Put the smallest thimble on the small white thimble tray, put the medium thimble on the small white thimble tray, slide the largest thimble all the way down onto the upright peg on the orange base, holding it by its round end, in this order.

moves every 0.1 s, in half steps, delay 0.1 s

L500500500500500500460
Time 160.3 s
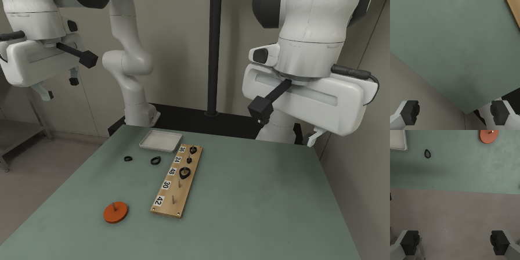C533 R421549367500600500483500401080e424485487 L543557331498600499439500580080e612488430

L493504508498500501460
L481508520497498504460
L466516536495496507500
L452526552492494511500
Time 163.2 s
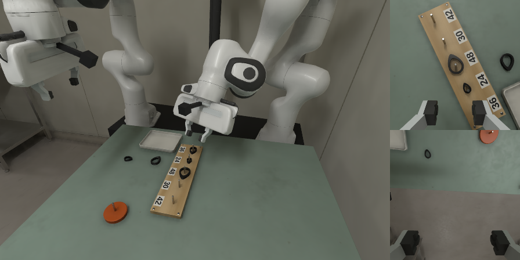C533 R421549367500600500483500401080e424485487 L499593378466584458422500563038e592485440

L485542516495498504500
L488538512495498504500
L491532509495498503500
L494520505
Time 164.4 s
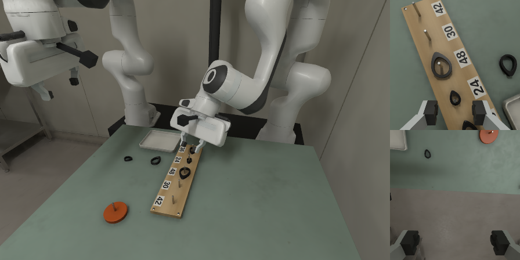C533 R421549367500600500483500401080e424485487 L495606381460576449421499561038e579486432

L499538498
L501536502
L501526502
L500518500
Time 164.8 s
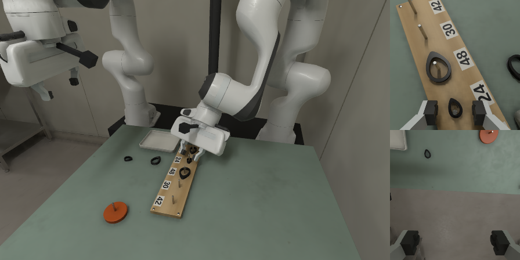C533 R421549367500600500483500401080e424485487 L494614380457571444421499561038e573488427

L500510500500500500500
hold
hold
hold
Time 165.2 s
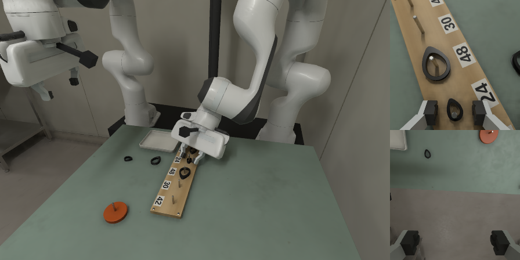C533 R421549367500600500483500401080e424485487 L494617381457571444421500561038e571489426

L500500500500500500462
hold
hold
hold
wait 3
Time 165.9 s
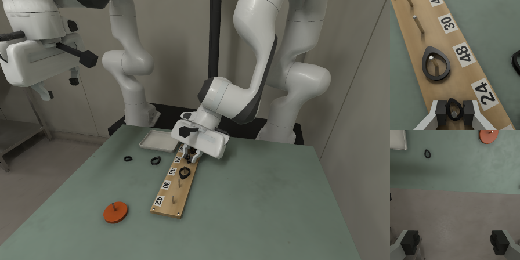C533 R421549367500600500483500401080e424485487 L494617381457571444421500561017e572489426

hold
L500498500
L500482500
L500462500
L500448500
L496444502
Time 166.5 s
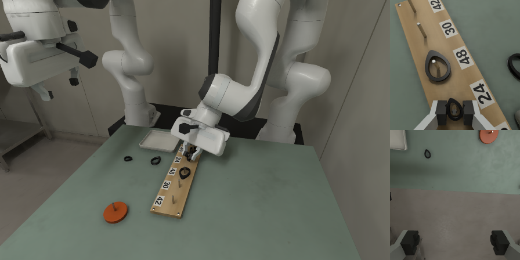C533 R421549367500600500483500401080e424485487 L494613381457571444421500561017e574488428

L483450519500502500500
L465462539500506500500
L450480557500508500500
L439492567498510501500
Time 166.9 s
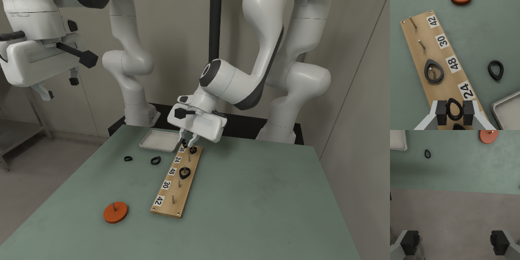C533 R421549367500600500483500401080e424485487 L490602385456571445422500562017e580486435

L436502570499512503500
L436508570501512502500
L439516571500512500500
L438522570500512500500
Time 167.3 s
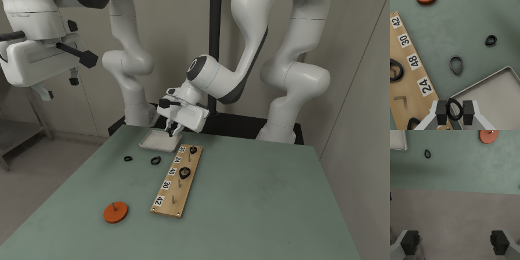C533 R421549367500600500483500401080e424485487 L477602400452571448427500568017e576487435

L445532562501510502500
L454538551501508502500
L469534537499506503500
L483526519
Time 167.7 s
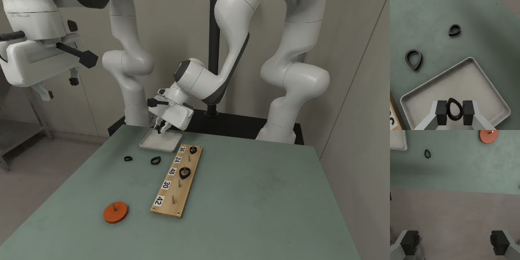C533 R421549367500600500483500401080e424485487 L465609414449571452432500573017e565490431

L493514508
L496504502500502500500
hold
hold
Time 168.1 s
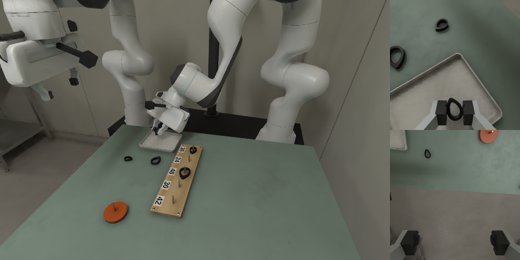C533 R421549367500600500483500401080e424485487 L462612416447570453433500574017e561492429

hold
hold
L499512498
L499522498
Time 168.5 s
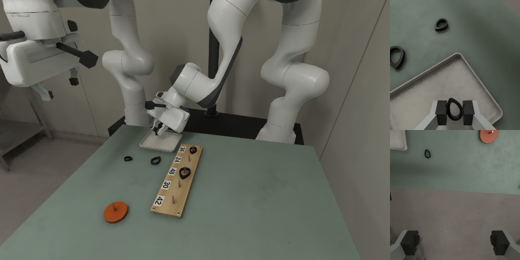C533 R421549367500600500483500401080e424485487 L462612416447570453433500575017e561492429

L499524498
L500520500
L500518500
L500514500e493506486
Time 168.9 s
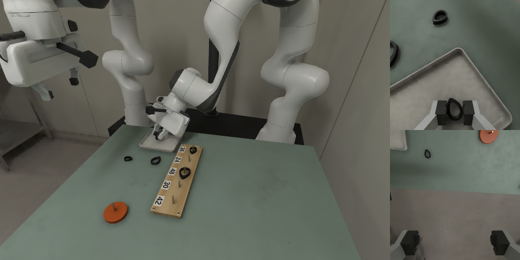C533 R421549367500600500483500401080e424485487 L462617416447571453433500575017e558494427

hold
hold
L500500500
hold
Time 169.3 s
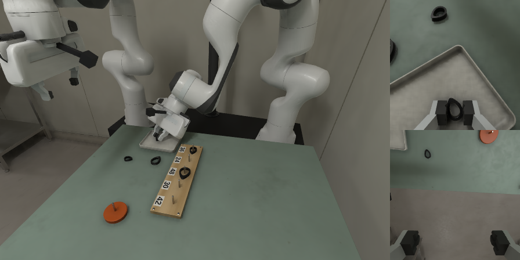C533 R421549367500600500483500401080e424485487 L462619416447571453433500575017e557495425

L500500500502500499530
L500500500
hold
hold
hold
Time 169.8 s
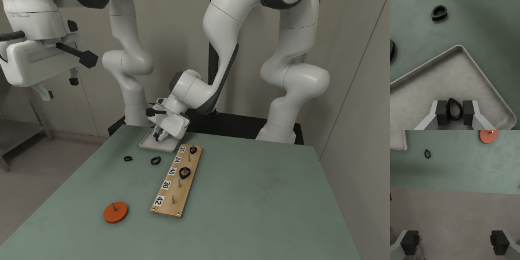C533 R421549367500600500483500401080e424485487 L462619416447571453433500575017e557495425

hold
L500498500
L500484500
L504470498
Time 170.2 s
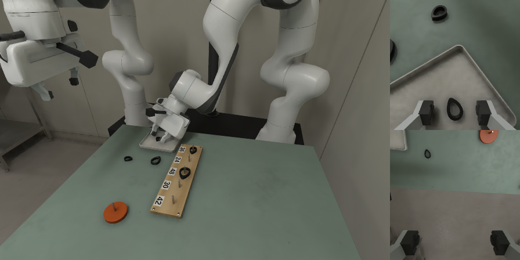C533 R421549367500600500483500401080e424485487 L462619416447571453433500575047e557495425

L516456492500496500500
L533450482500490500500
L551454471500486500500
L563464465500484500500
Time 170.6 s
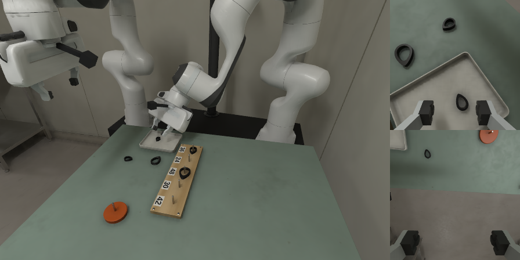C533 R421549367500600500483500401080e424485487 L466610414449571451431500572047e565490431

L570476460500484500500
L571484459500482500500
L573492458499482498500
L574498460499482498500
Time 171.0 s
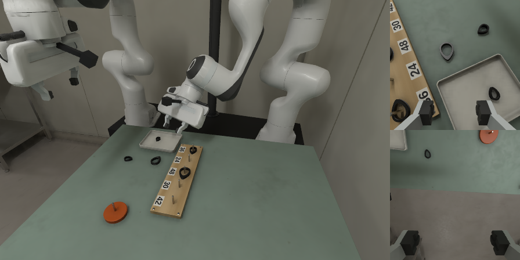C533 R421549367500600500483500401080e424485487 L481604406455571446422499563047e578486439

L567506464499486498500
L558512468499488498500
L540514477500492500500
L524514486500494500500
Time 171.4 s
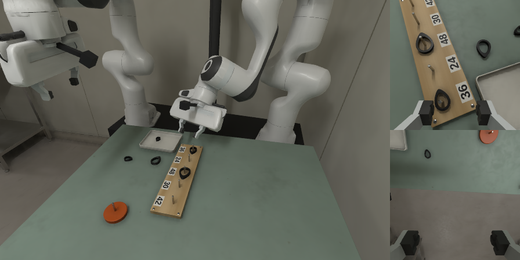C533 R421549367500600500483500401080e424485487 L495604398461571441416500554047e585485444

L510510493
L504504498
hold
hold
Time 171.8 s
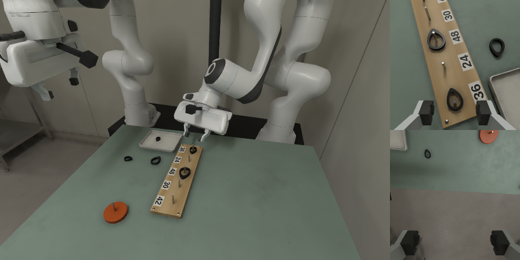C533 R421549367500600500483500401080e424485487 L498606396463571440415499552047e585485444

L497510495
L494520492
L496530491
L499534498
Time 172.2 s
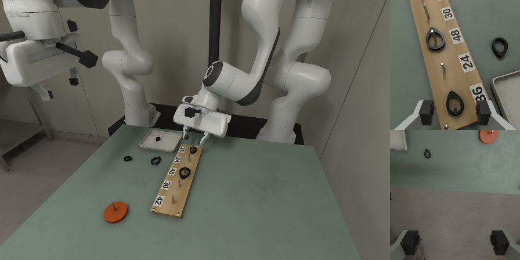C533 R421549367500600500483500401080e424485487 L498609395463571440415500552047e583485441

L500532500
L499526503
L500520500
L500516500
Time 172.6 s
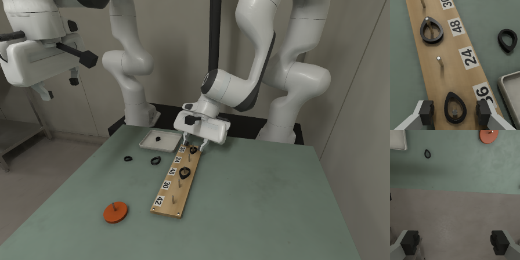C533 R421549367500600500483500401080e424485487 L498616395463571440415500552047e577486435

hold
hold
hold
hold
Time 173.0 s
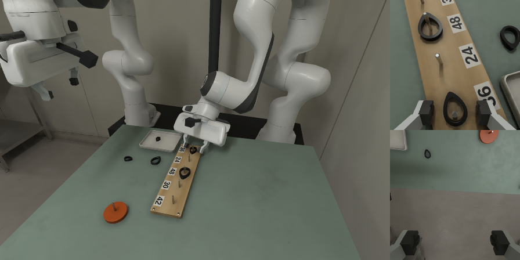C533 R421549367500600500483500401080e424485487 L497617395463571440415500552047e575487434

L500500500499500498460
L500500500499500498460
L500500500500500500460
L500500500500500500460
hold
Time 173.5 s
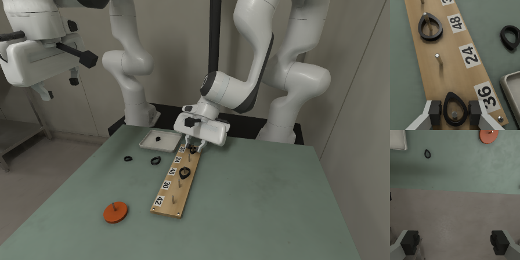C533 R421549367500600500483500401080e424485487 L497617395463571440415500552026e575487434

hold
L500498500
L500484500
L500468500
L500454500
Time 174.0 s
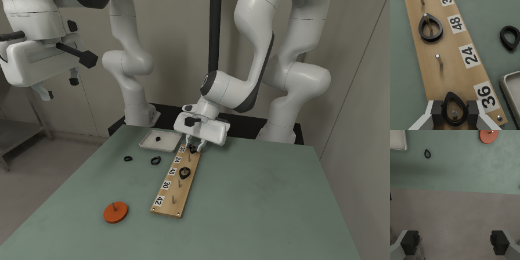C533 R421549367500600500483500401080e424485487 L497616395463571439415501552026e576486435

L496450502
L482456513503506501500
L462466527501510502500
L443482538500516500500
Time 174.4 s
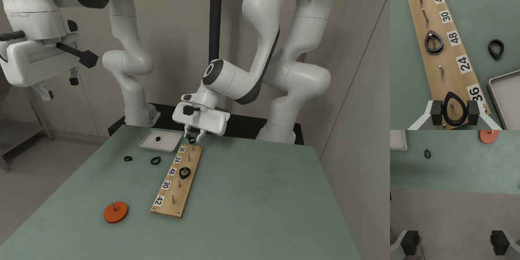C533 R421549367500600500483500401080e424485487 L496605396462571441416500554027e584485443

L432498548500520500500
L430512549500522500500
L432520548501522502500
L440528542501520502500
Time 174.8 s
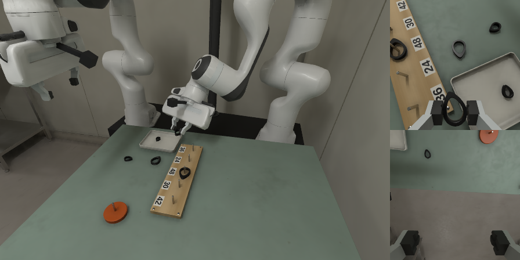C533 R421549367500600500483500401080e424485487 L482604405455571446424501565026e578486439

L454534533499516503500
L469532524499512503500
L484524512500508500500
L494514505
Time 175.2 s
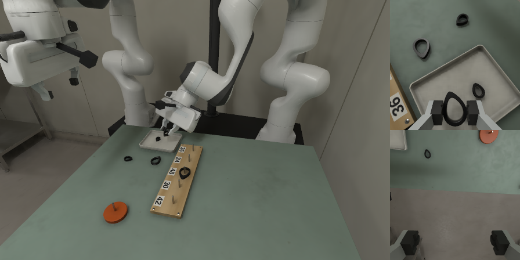C533 R421549367500600500483500401080e424485487 L472611413448571452432500573026e568489432

hold
hold
hold
hold
L501510497
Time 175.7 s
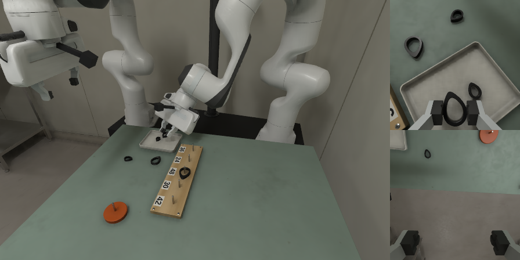C533 R421549367500600500483500401080e424485487 L471613414447571453433500575026e566490431

L501520497
L500524500
L500522500
L500518500
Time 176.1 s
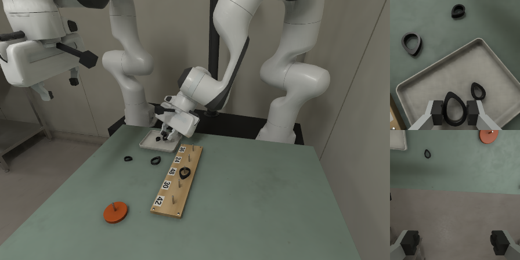C533 R421549367500600500483500401080e424485487 L471616414448571453433500574026e564491429

L500512500
L501506502
L500502500
hold
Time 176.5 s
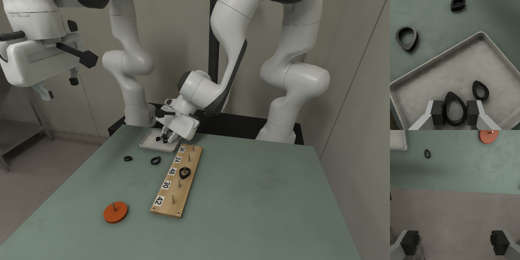C533 R421549367500600500483500401080e424485487 L471619414448571453433500574026e562492427

hold
L500500500500500500530
hold
hold
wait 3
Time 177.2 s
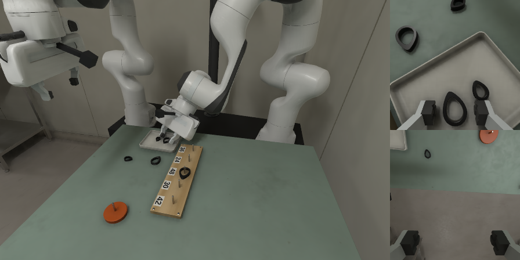C533 R421549367500600500483500401080e424485487 L471619414448571453433500575053e562492427

hold
hold
L500490500
L499474498
L507458486502494499500
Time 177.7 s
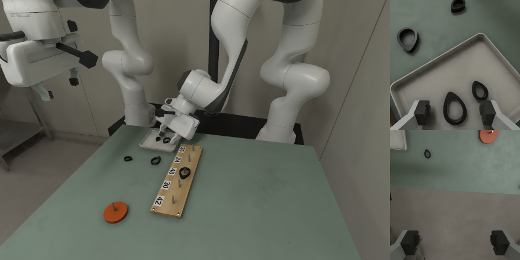C533 R421549367500600500483500401080e424485487 L471617414447571453433500574056e562492428

L518450463505482496500
L529452440506474495500
L534462428506472495500
L539474419508468494500
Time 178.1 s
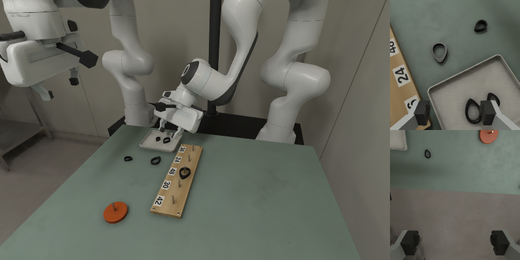C533 R421549367500600500483500401080e424485487 L475607404457574448423500564056e571488433

L540482417510466493500
L539488415509466496500
L542496416509466496500
L540502421509468496500
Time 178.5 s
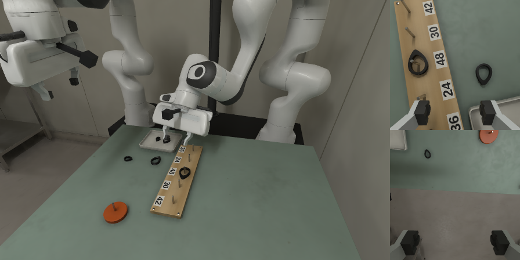C533 R421549367500600500483500401080e424485487 L484604386474579445410499543056e576487434

L537508425507472497500
L529512440504480498500
L519512460502488499500
L510510480502494499500
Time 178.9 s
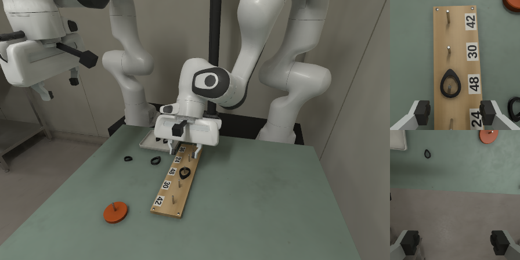C533 R421549367500600500483500401080e424485487 L491606371486583446403500525056e576487429

hold
hold
L498500501
L500500500
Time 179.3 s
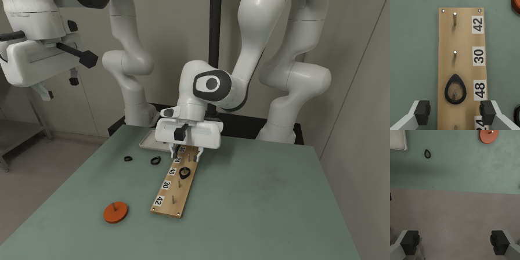C533 R421549367500600500483500401080e424485487 L492606369487583446403500523056e575488428

L499506498
L497514493
L497526490
L499532494
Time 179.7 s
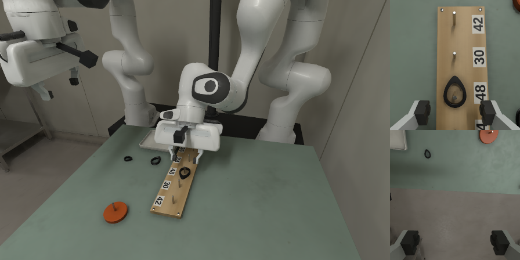C533 R421549367500600500483500401080e424485487 L492609368487583446403500524056e574488426

L500534500
L498530501
L500522500
L500516500
